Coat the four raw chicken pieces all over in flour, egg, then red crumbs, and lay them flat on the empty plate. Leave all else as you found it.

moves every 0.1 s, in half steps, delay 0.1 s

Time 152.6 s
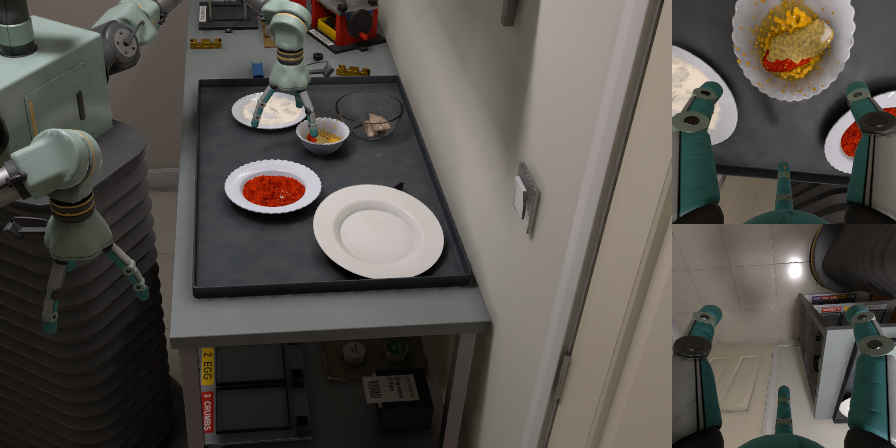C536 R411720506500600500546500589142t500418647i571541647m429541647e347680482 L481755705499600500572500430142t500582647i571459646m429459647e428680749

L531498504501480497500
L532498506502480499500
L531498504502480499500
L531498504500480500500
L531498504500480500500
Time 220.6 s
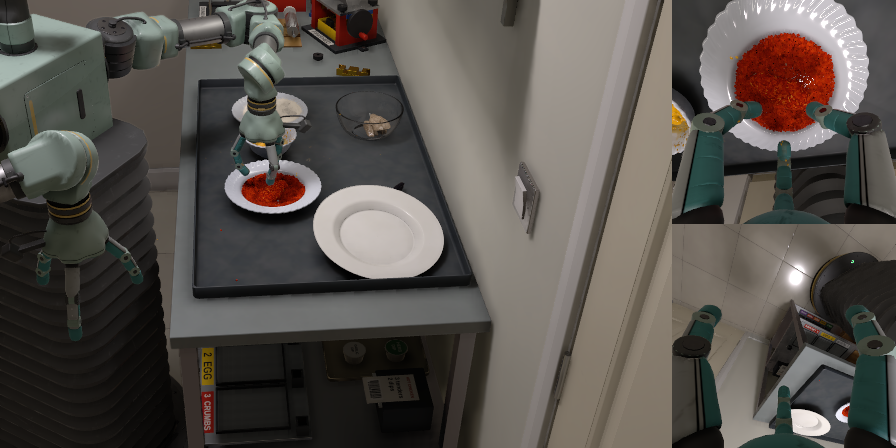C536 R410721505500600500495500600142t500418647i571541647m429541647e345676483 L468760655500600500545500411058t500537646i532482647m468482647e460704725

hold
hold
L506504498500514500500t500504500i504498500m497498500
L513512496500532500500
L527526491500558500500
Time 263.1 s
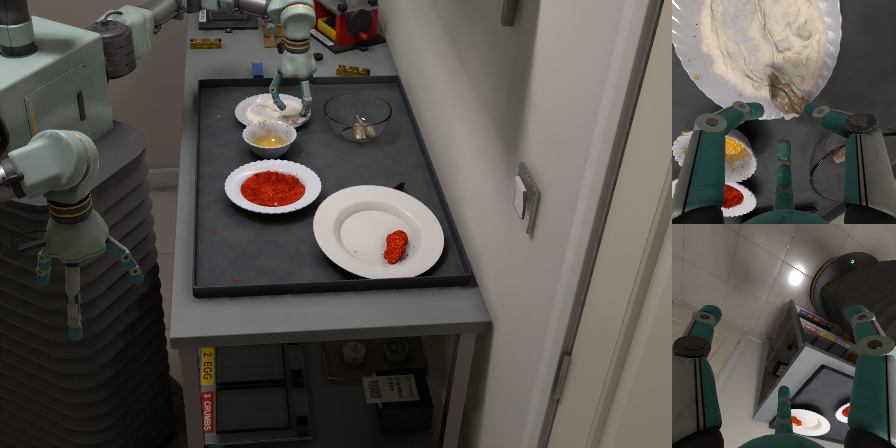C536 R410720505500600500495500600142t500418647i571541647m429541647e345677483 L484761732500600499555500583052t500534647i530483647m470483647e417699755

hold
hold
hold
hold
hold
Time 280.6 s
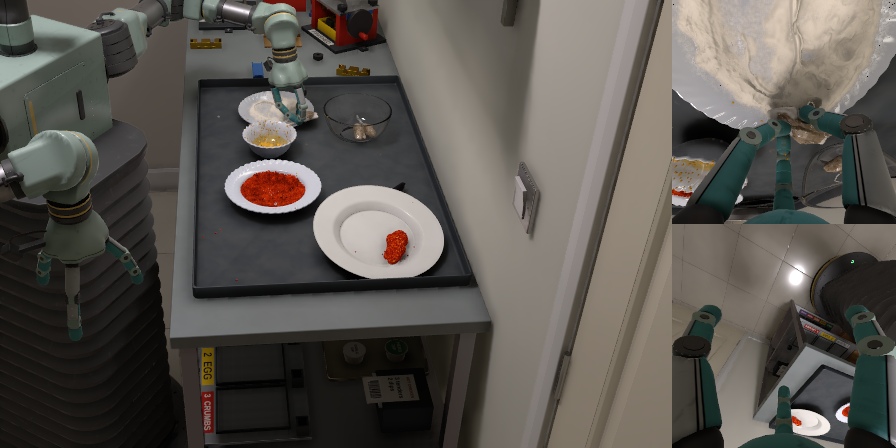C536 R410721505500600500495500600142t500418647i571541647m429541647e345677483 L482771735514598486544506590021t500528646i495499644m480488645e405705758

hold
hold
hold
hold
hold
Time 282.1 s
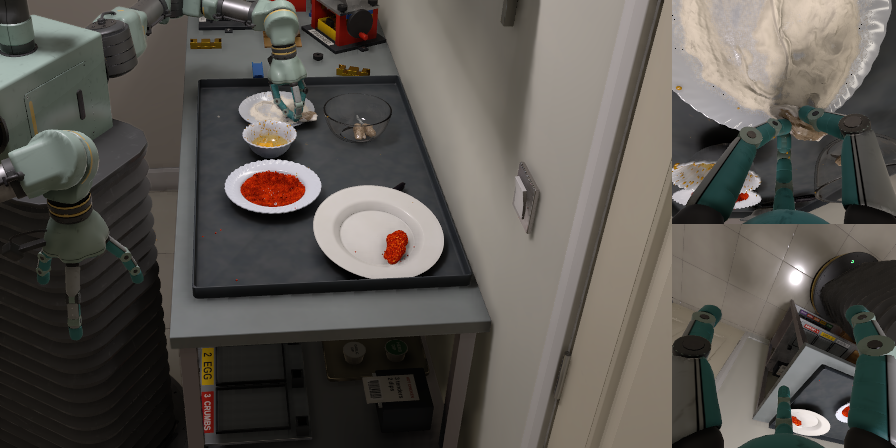C536 R410720505500600500495500600142t500418647i571541647m429541647e345677483 L481769735512598487561503579018t500527646i496499645m483490645e405703758

L477496501514594497500t500497500
L477496501514594497500
L477498499512590498500e500486500
L481498500510578499500t500497499m501500500
L484502501508560499500
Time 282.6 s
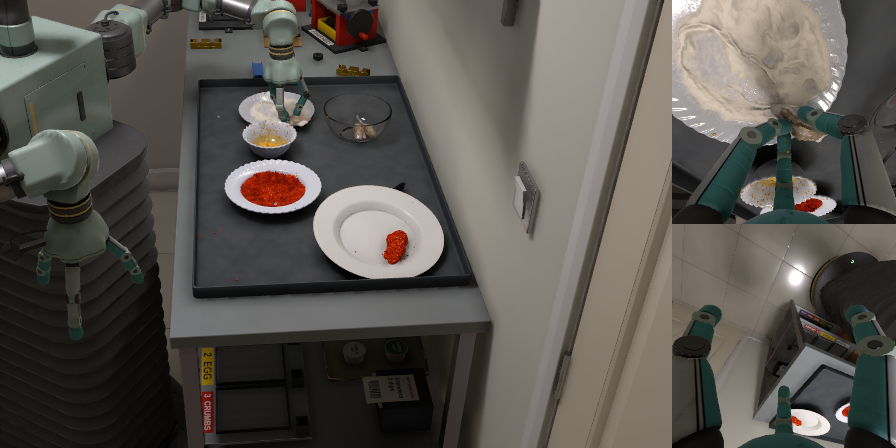C536 R410720505500600500495500600142t500418647i571541647m429541647e346677483 L477769736506599490596497528017t500526646i496500645m483491645e406699758

L489506499506536498500
L494508500502518499500
Lt500501500i508498502m497498501
L496500501500502500500t500506500i523489503m491495501
Lt500509500i532484502m487493501
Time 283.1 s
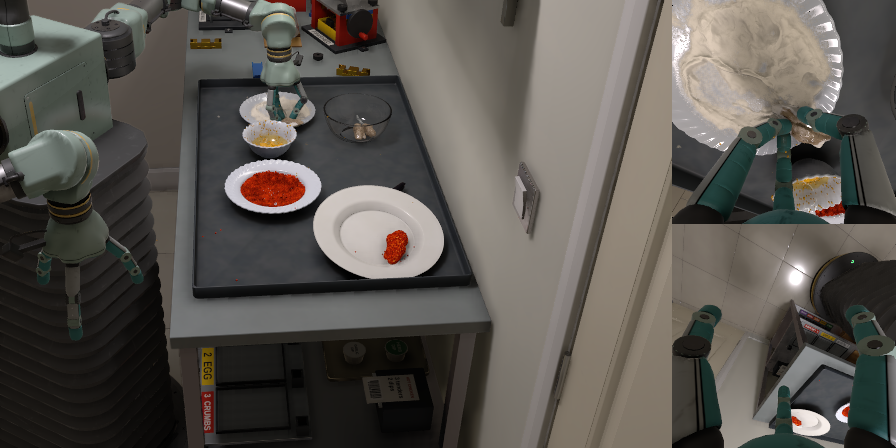C536 R410721505500600500495500600142t500418647i571541647m429541647e345677483 L475770736504600492600496501016t500526646i497499645m483490645e405698758

L497496499i527485501m489494501
hold
hold
hold
hold
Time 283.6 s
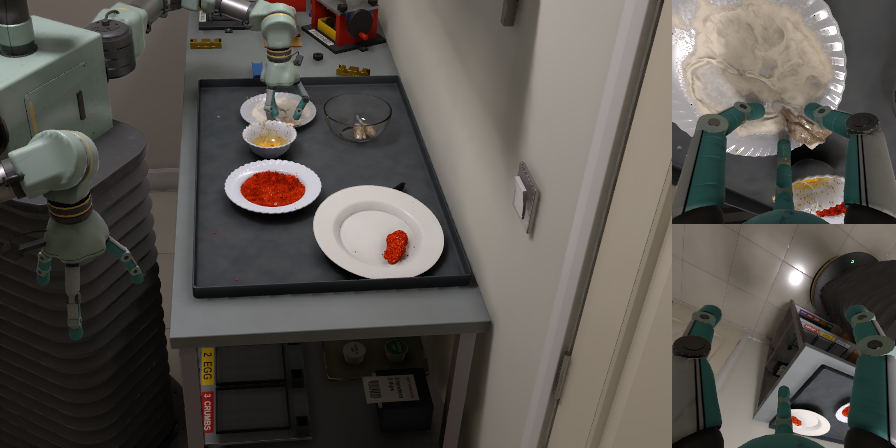C536 R410721505500600500495500600142t500418647i571541647m429541647e345677483 L475770736504600492600496501052t500535646i529483647m471483647e405698758

hold
L499490498
L500478494503500501500
L504458480507500502500
L507444464510500505500
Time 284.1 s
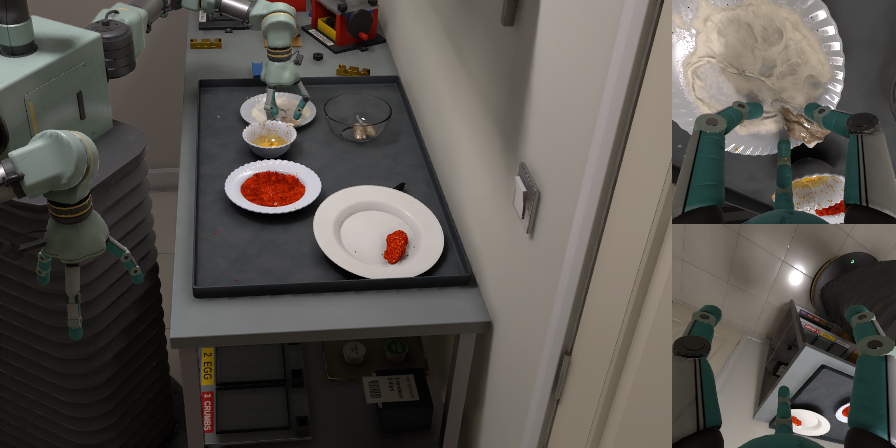C536 R410720505500600500495500600142t500418647i571541647m429541647e345677483 L475769736504600493600496501053t500535646i530482647m470483647e406698758

L511446458513500506500
L508458461511500507500
L506476475
hold
L499494496
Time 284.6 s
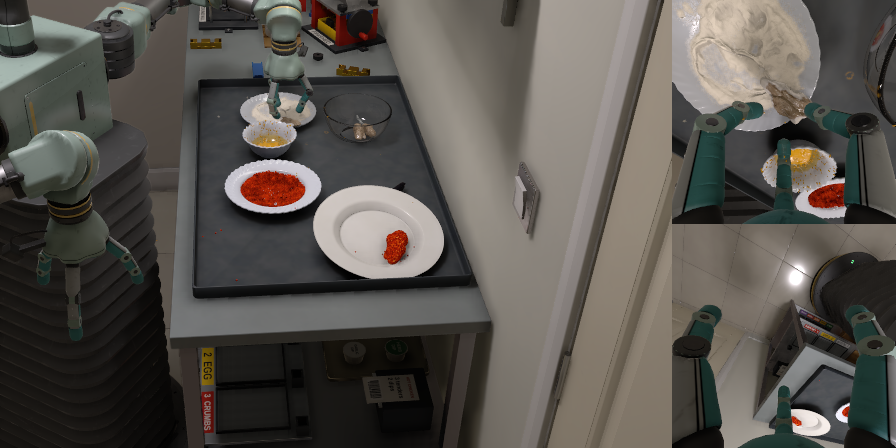C536 R411721505500600500495500600142t500418647i571541647m429541647e346677483 L477761729500600500600500501053t500535646i530482647m470483647e412695757

hold
L497496499
hold
hold
hold
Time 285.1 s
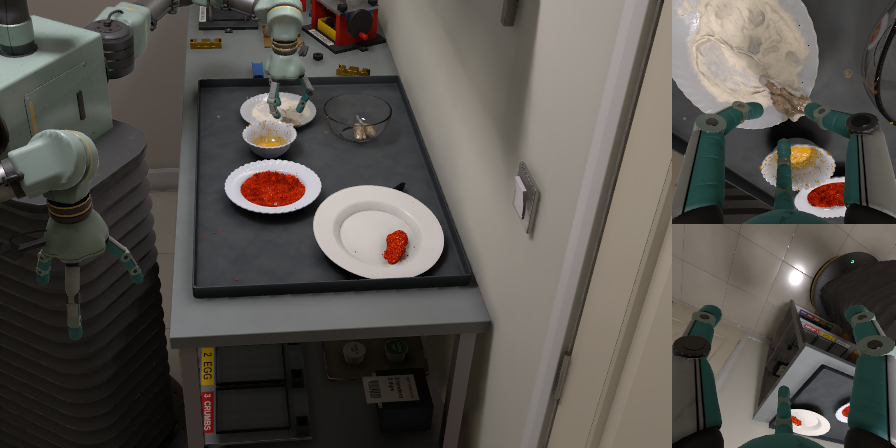C536 R410720505500600500495500600142t500418647i571541647m429541647e345677483 L477760729500600500600500501053t500535646i530482647m470483647e412695756

hold
hold
hold
hold
hold
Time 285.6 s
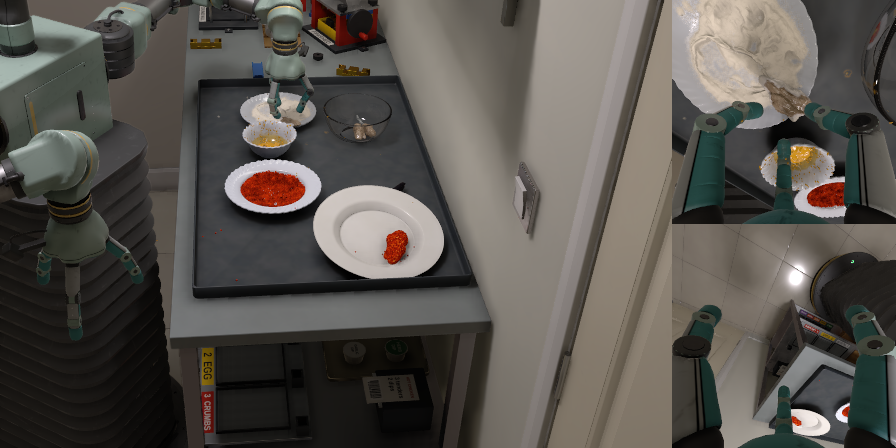C536 R410721505500600500495500600142t500418647i571541647m429541647e345677483 L477760728500600500600500501053t500535646i530482647m470483647e412695756

hold
hold
hold
hold
hold
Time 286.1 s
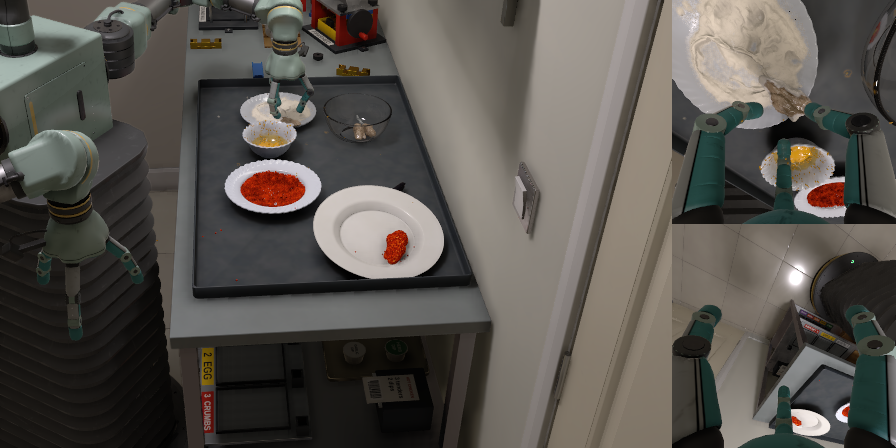C536 R410721505500600500495500600142t500418647i571541647m429541647e345677483 L477760729500600500600500501053t500535646i530482647m470483647e412695756

hold
hold
hold
hold
hold
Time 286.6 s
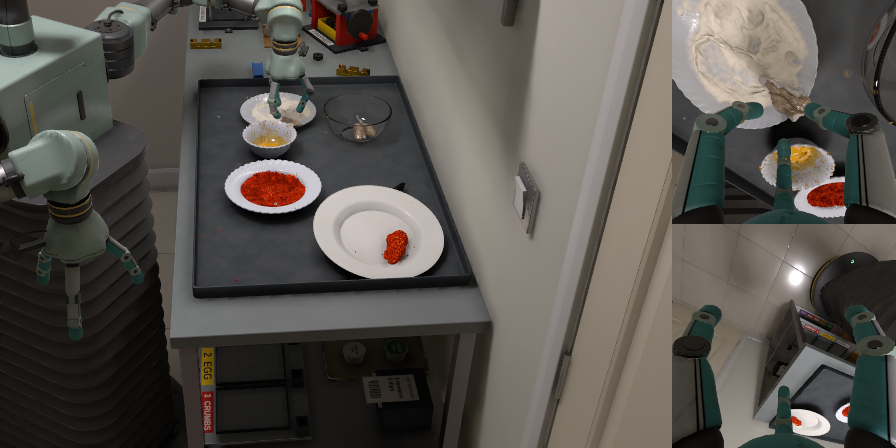C536 R410721505500600500495500600142t500418647i571541647m429541647e345677483 L477760729500600500600500501053t500535646i530482647m470483647e412695756

hold
hold
hold
L499498498504490499500t500501501i501500500m498499500
L503500495508476499500
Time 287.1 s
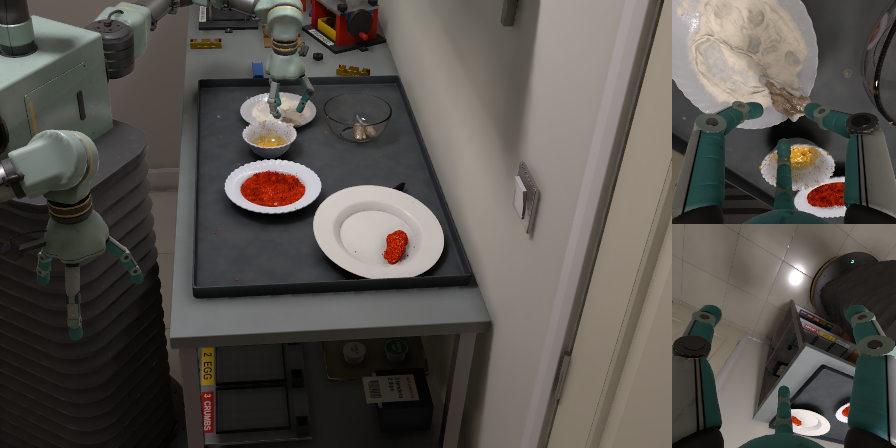C536 R410721505500600500495500600142t500418647i571541647m429541647e345677483 L477760729500600500600500501053t500535646i530482647m470483647e412695756

L507506489515450499500m499499500
L514510485521430499500e547510489
L517512482527412497500e561512482
L519514481528406497500
L519514481527410497500
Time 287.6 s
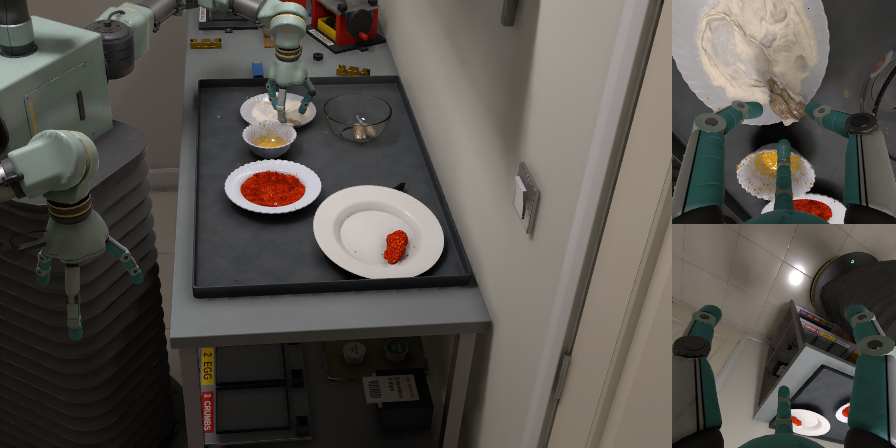C536 R410721505500600500495500600142t500418647i571541647m429541647e345677483 L479762727499600510594498534055t500536647i531482647m469482647e418696755

L516518484524422496500
L511526490516444499500
L504532494510466499500
L499532498
L497526499t500495500i495503500m504503500
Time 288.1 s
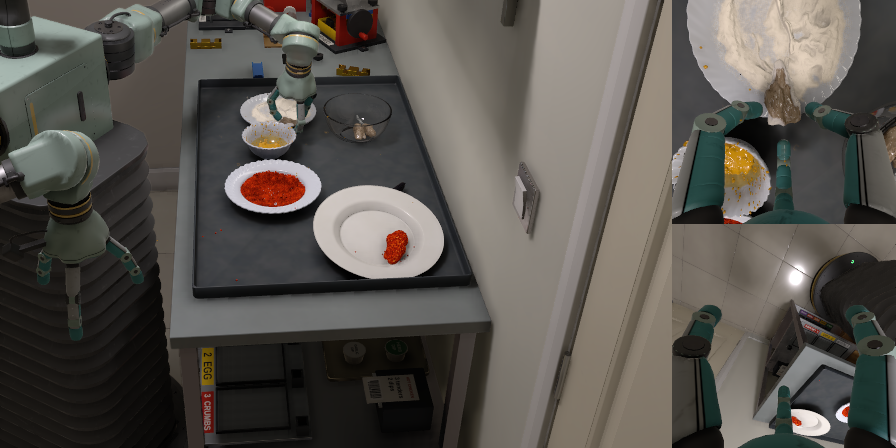C536 R410721505500600500495500600142t500418647i571541647m429541647e345677483 L482767724492597522567489574055t500536647i531482647m469482647e429697750

L497514499504498501500t500494500
L499506496507500502500t500494500i495503500m505503500
L499500496509500503500t500494500i495503500m505503500
L498500494512502504500t500494500i494503500m505503500
L499500496512502504500t500494499i494503499m505503500
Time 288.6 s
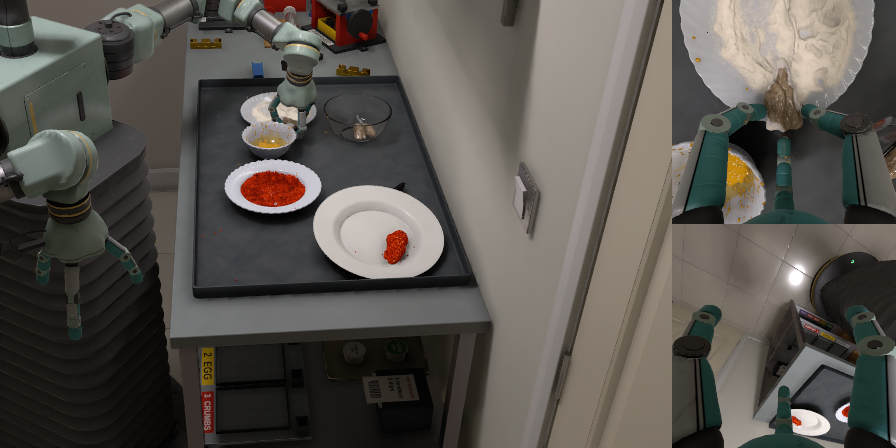C536 R410720505500600500495500600142t500418647i571541647m429541647e345677483 L482770724491596526564486575044t500530647i526485647m474485647e432698749

L499500496512502504500t500493499i494504499m505503500
L501500496510500505500t500493499i493504499m505503500
L499498496510500505500m505503500
L499498496510500505500t500494500i498501499m505503500
L499498496512502504500t500494500m505503500
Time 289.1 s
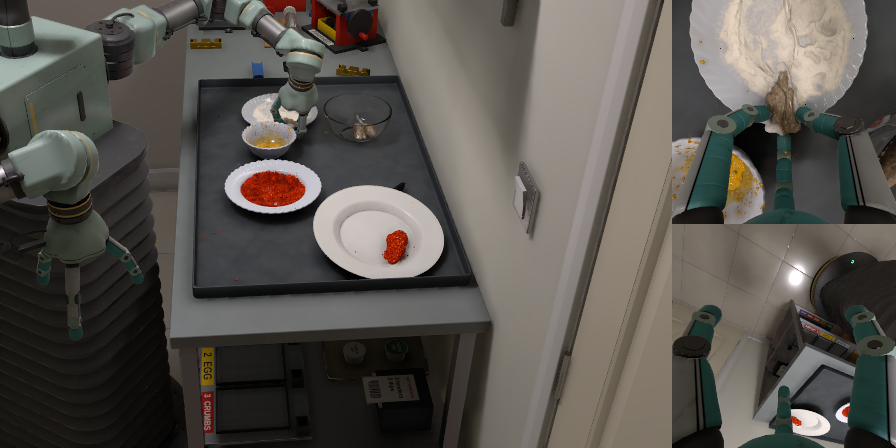C536 R410721505500600500495500600142t500418647i571541647m429541647e345677483 L482770724488593533565482574031t500524647i522487648m481489647e436698747

L499498496512500504500t500493500m505503500
L499498496512500504500t500492499m505503500
L499498496512500504500t500492499m505503500
L499498496512500504500t500492499m505503500
Lt500497499i498503499m506503500
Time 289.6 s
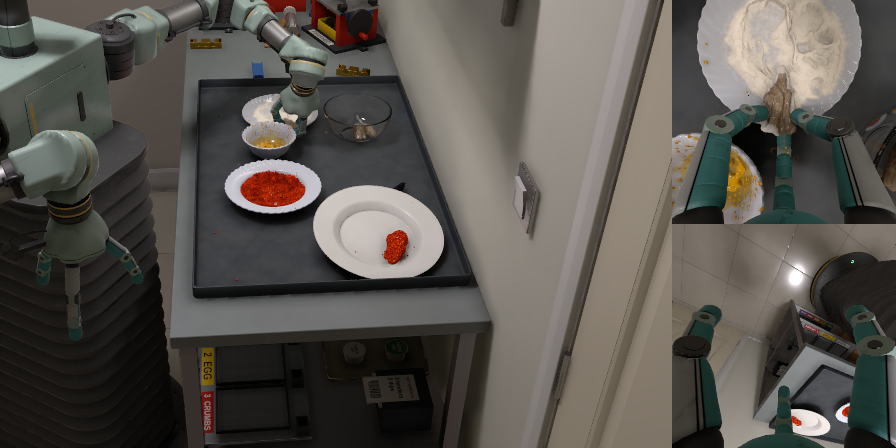C536 R410721505500600500495500600142t500418647i571541647m429541647e345677483 L483770723485590541566478572023t500518648i524485648m488493647e440699744

Lt500495498i497503499m503502499
Lt500492496i492506497m506504496
Lt500492497
hold
hold
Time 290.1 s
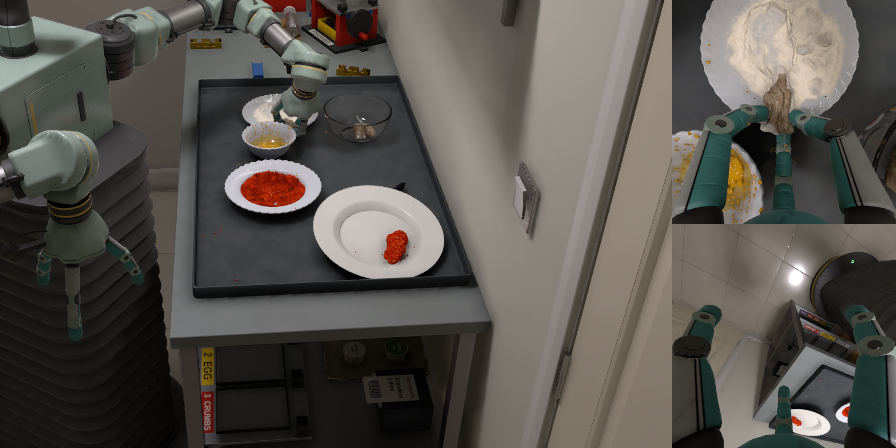C536 R410721505500600500495500600142t500418647i571541647m429541647e345677483 L483770723484588544566476571019t500515647i523486647m491494647e442700743

hold
L498490501
L498478501
L497460503
L497446505494498496500
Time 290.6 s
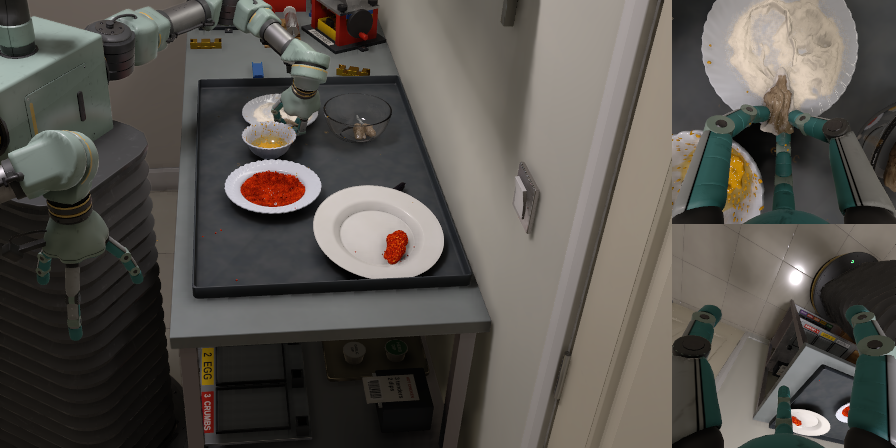C536 R410721505500600500495500600142t500418647i571541647m429541647e345677483 L483769723484588544566476571017t500514647i523486647m492495646e441700743

L497442516481492487500
L495448529462486475500
Re504500501 L493460549443478462500e370498565
L491470562427472451500e335518568
L492478570416468444500e321548558
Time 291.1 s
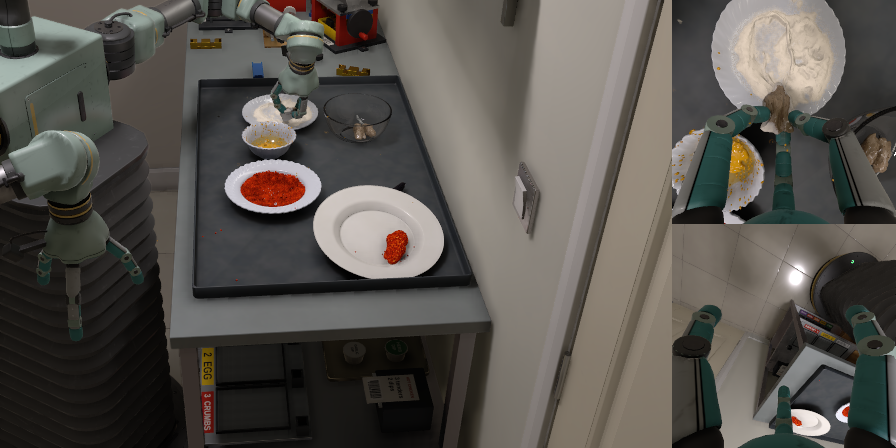C536 R411721505500600500495500600142t500418647i571541647m429541647e345677483 L483760727491595528559482578016t500514647i522486647m493495646e430697750

L492484570413468441500e319580540
L492486570412466439500e337606517
L493488568414466440500e366622496
L489494563423470446500
L486500558434476455500
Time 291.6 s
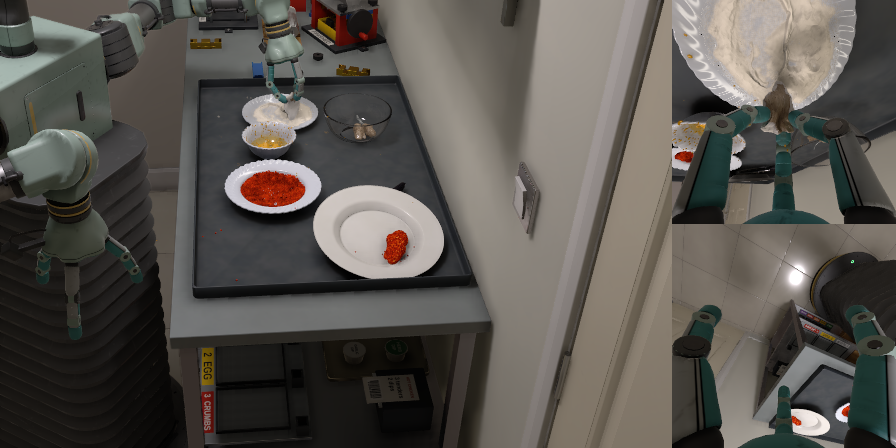C536 R410720506500600500495500600142t500418647i571541647m429541647e345677483 L483757739529592473539515591016t500514647i522486647m493495646e396712758

L477514550456484468500
L468524544475490483500
L462536538
L459542535497498497500
L462546532e478522491
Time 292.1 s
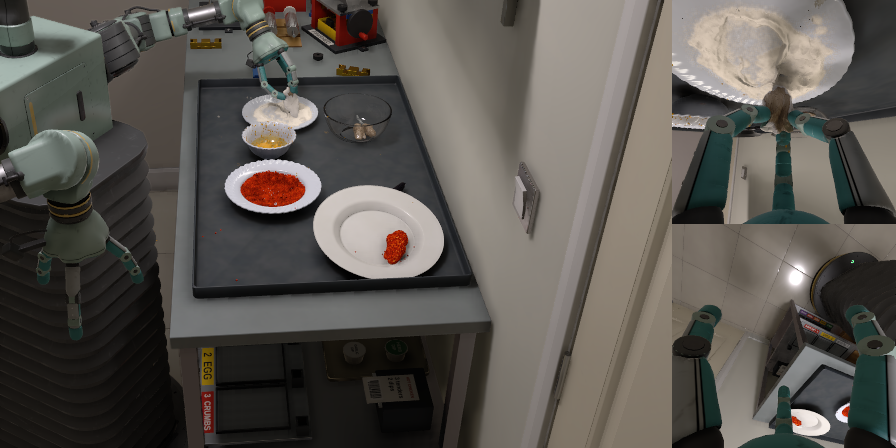C536 R410720505500600500495500600142t500418647i571541647m429541647e346677483 L479759749551571452533535588016t500514647i522487647m493495646e383726754

L467546528
L475538521
L482528515
L490512508t500501499i499502499m496499500
L492500503t500512500i504498500m485492502
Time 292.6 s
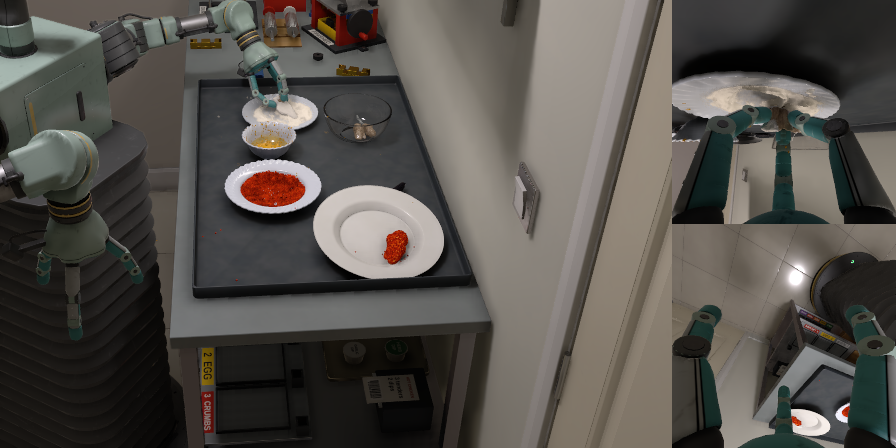C536 R410720505500600500495500600142t500418647i571541647m429541647e346677483 L474768754552571452533535587015t500514647i521487647m494495645e379730753

Lt500518499i508496500m478488501
Lt500517499i508496500m481489501
hold
L498496501t500504500
hold
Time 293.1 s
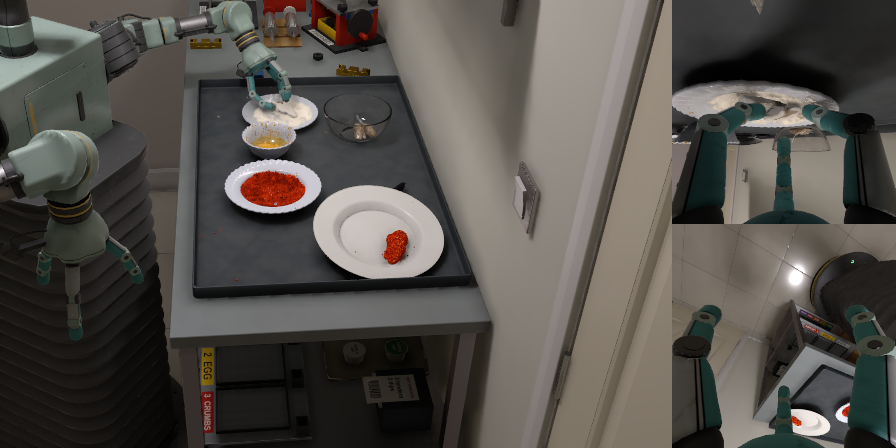C536 R410721505500600500495500600142t500418647i571541647m429541647e346677483 L473768755552571452533535588049t500533646i529483647m472484647e379730753

hold
L499494498t500501500m499500500
L499484498503500503500t500502500i502499500m498499500
L503470495510500509500
L512456485527500529500
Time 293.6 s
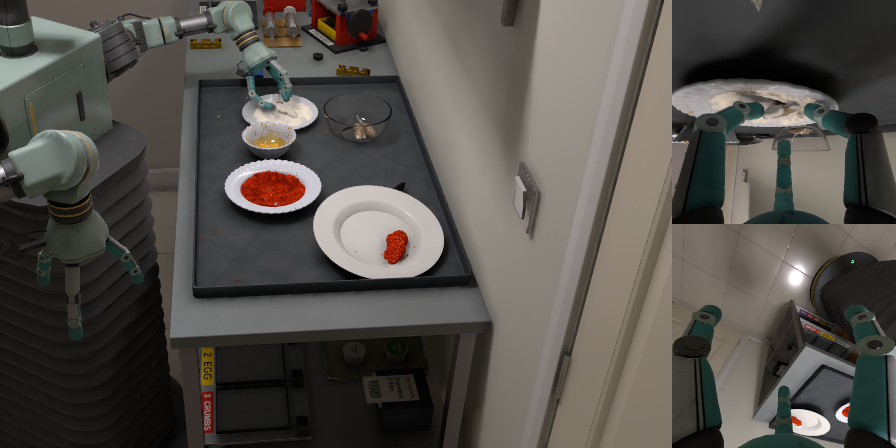C536 R410721505500600500495500600142t500418647i571541647m429541647e346677483 L473768755552571452533535588053t500535646i530483647m470483647e379729753

L523450475544500551500e566390535
L535456465563500568500e613362534
L540466461572500575500e650362519
L537480465565500567500
L527488472549500553500
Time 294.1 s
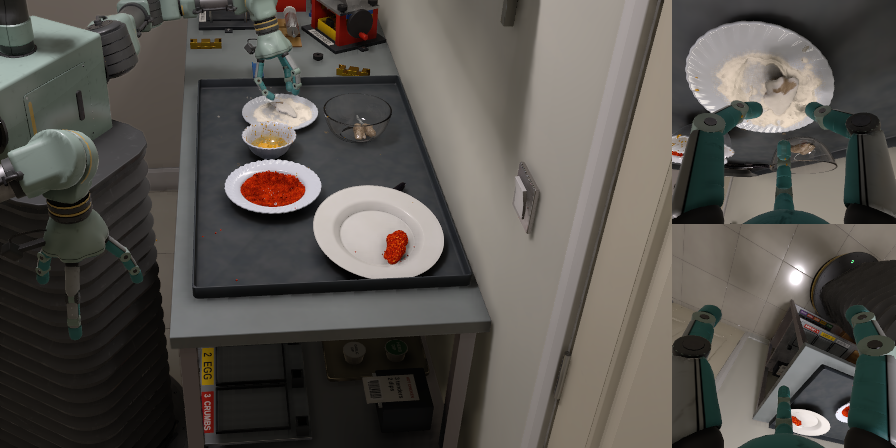C536 R410720505500600500495500600142t500418647i571541647m429541647e346677483 L477761751524595478525516596056t500536647i531482647m469482647e393709759

L513492483530500532500
L504494492
hold
hold
hold
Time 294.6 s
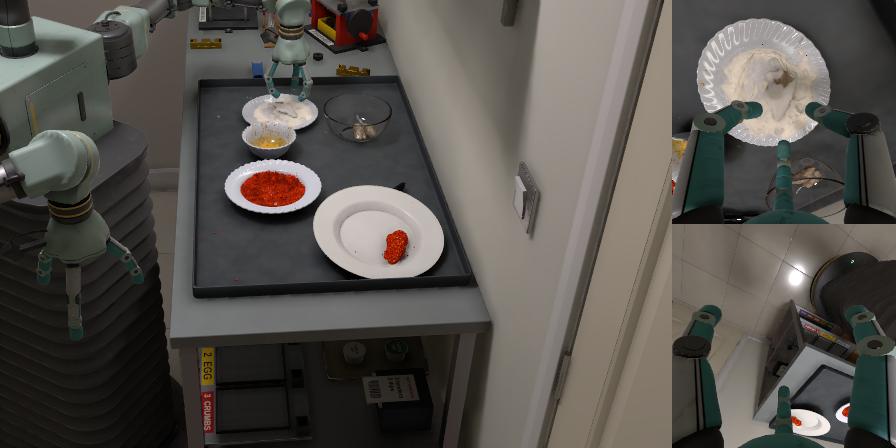C536 R410721505500600500495500600142t500418647i571541647m429541647e345677483 L480760748500600500523500597056t500536647i531482647m469482647e410699757

hold
hold
hold
hold
hold
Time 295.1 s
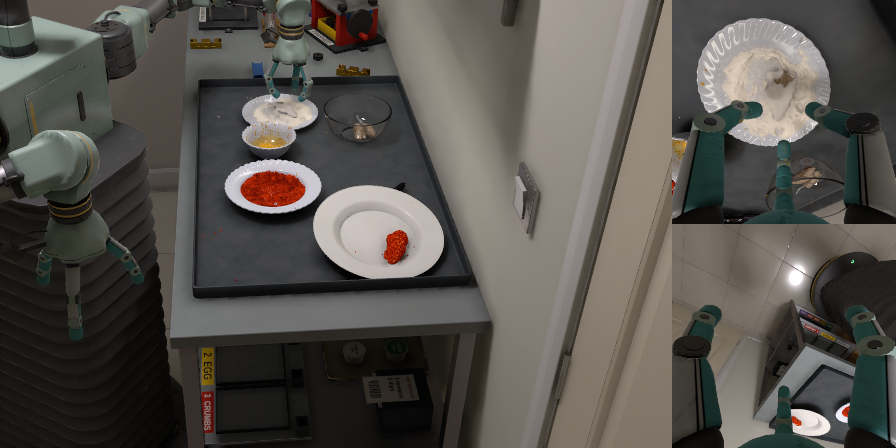C536 R411721505500600500495500600142t500418647i571541647m429541647e346677483 L480760748500600500523500597056t500536647i531482647m469482647e410699757

hold
hold
hold
hold
hold
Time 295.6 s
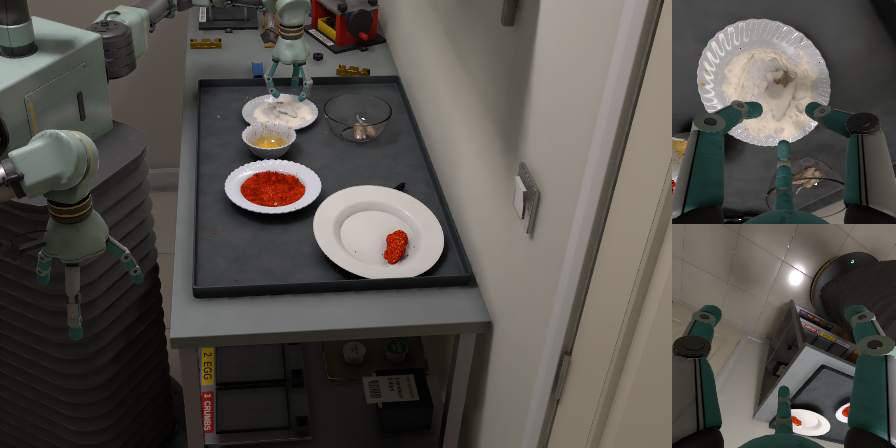C536 R410720505500600500495500600142t500418647i571541647m429541647e346677483 L480760748500600500523500597056t500536647i531482647m469482647e410699757

hold
hold
hold
hold
L497498499509488501500t500495500i496503500m505503500
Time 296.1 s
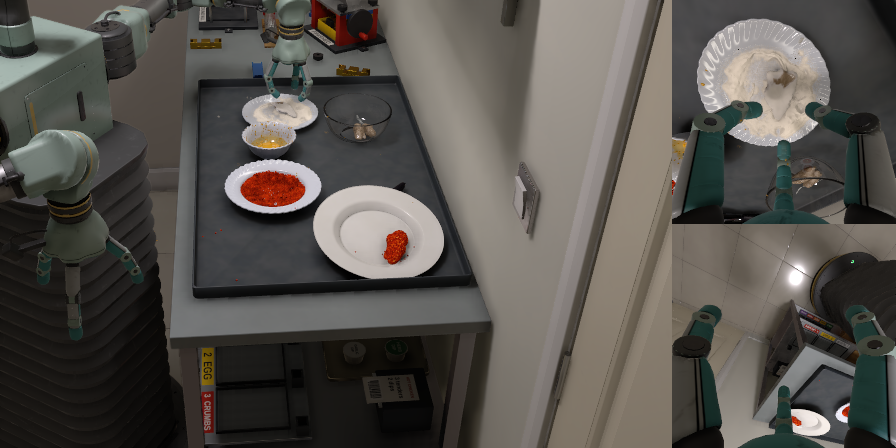C536 R410720505500600500495500600142t500418647i571541647m429541647e346677483 L480760748500600500523500597056t500536647i531482647m469482647e410699757

L495502497518476504500t500497500i495503499m505503499
L494506496534454508500i497501500m503502500
L494512494548436511500t500498499i497502499m503502499
L495514491559420512500t500496499i495503499m505503499
L495516491564414514500t500499500i498501500m502501500
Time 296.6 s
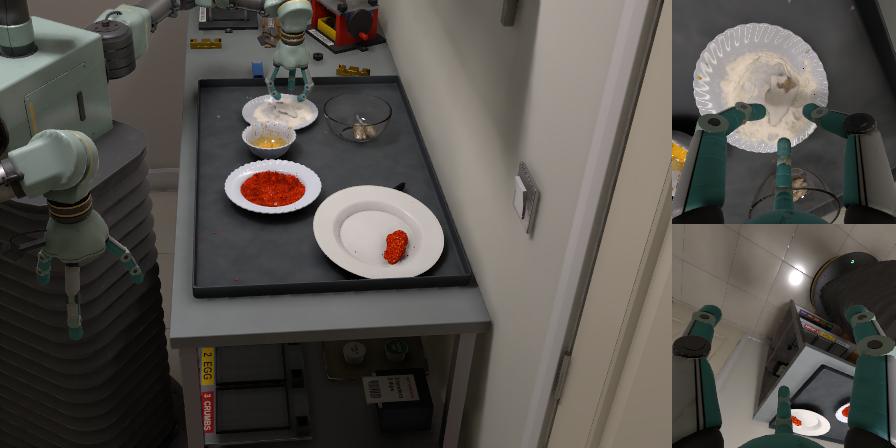C536 R410720505500600500495500600142t500418647i571541647m429541647e346677483 L479761749495599514503486599047t500532646i527484646m473484646e414697756

L496516493565414512500t500497500i496502499m504502499
L496518495561420511500t500501501i502499501m498498501
L495526497547438509500
L495532497532458506500m497498501
L495532497
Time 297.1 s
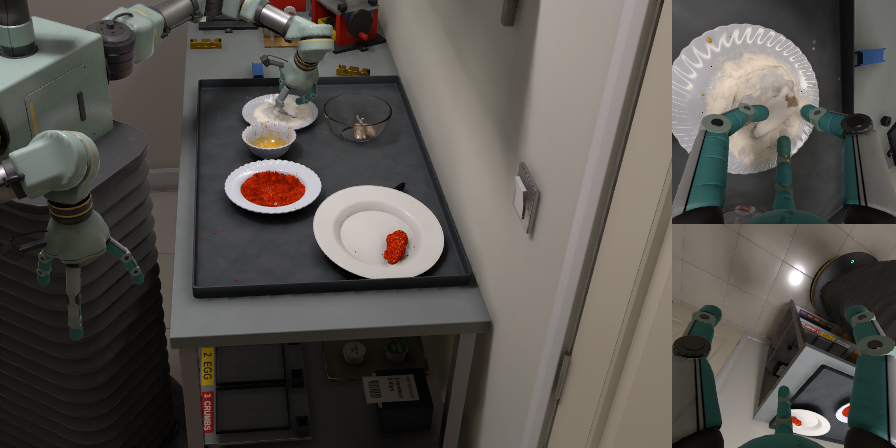C536 R411721505500600500495500600142t500418647i571541647m429541647e345677483 L478765748469585544456447572043t500530647i525486646m475485646e433698749

L496526499t500496500i496502500m504503500
L496518499t500495500
Lt500495500i495502500m505503500
L497504499500500500500t500495500i496503500m505503500
L499502498t500495500i496503500m505503500
